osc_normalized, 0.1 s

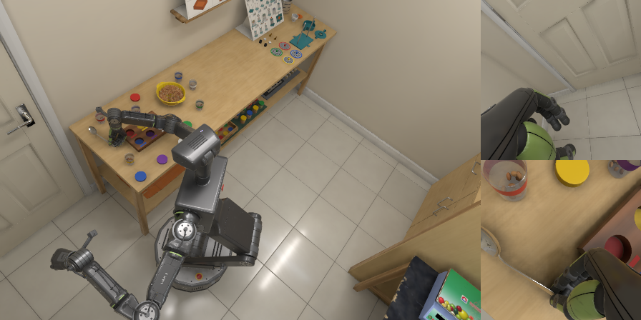R 574 -273 19, 26 57 -78, -23 -75 -62, 0, tips 15 40 125, 22 51 126, 4 52 125, -12 47 121, -28 50 109. L 447 391 164, -1 0 -100, -100 9 1, 26, tips 15 -26 125, 24 -67 126, 6 -67 126, -10 -40 66, -21 -39 60. Base. Camera -46 639 1551, -5 -55 -83, -97 -18 18

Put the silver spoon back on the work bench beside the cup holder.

[-0.021, 0.009, 0.000, 0.000, 0.000, 0.000, 1.00, 0.000, 0.000, 0.000, 0.000, 0.000, 0.000, 0.000, 0.000, 0.000, 0.000, 0.000, 0.000, 0.000, 0.000, 0.000, 0.000, 0.000, 0.000, 0.000, 0.000, 0.000, 0.45, 0.000, 0.000, 0.000, 0.000, 0.000, 0.000, 0.000, 0.000, 0.000, 0.000, 0.000, 0.000, 0.000, 0.000, 0.000, 0.000, 0.000, 0.000]
